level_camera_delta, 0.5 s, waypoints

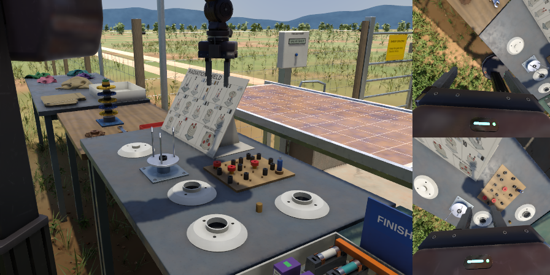R 35 162 1031, 0 100 0, 95 0 -31, 43. L -527 -4 1223, 0 100 0, 94 0 -34, 110. Base. Camera 440, 0 32 95, 100 0 0

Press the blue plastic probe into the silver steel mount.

R644622436500495499491 L501500500500500500500 B500500500
